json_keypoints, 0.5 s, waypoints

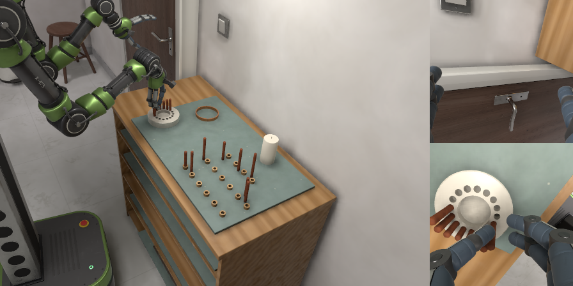R 541 44 981, -1 -1 -100, -70 -72 2, 14, tips 0 -16 146, 12 15 147, -12 15 147. L 576 328 1161, 91 19 -38, -37 -8 -93, 126, tips 0 75 145, 12 -74 147, -12 -74 147. Base. Camera 229 -1209 1825, 33 70 -63, 93 -37 6
{"right": {"points": [542.5, 44.6, 1100.7, 552.6, 55.8, 980.4, 529.0, 31.6, 980.9], "thumb": [0.0, -16.1, 145.6], "index": [11.5, 14.5, 146.7], "middle": [-11.5, 15.1, 147.0]}, "left": {"points": [467.1, 304.7, 1205.9, 549.1, 321.6, 1093.1, 602.6, 334.0, 1228.4], "thumb": [0.0, 75.2, 145.4], "index": [11.5, -74.1, 146.5], "middle": [-11.5, -74.1, 146.5]}, "base": [0.0, 0.0, 0.000]}

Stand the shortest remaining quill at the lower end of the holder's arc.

{"right": {"points": [557.5, -155.7, 1100.6, 573.5, -149.3, 980.7, 542.4, -161.8, 980.6], "thumb": [0.0, -15.5, 145.6], "index": [11.5, 14.9, 146.8], "middle": [-11.5, 15.0, 147.1]}, "left": {"points": [467.0, 303.9, 1206.2, 548.9, 320.9, 1093.3, 602.5, 333.2, 1228.7]}}
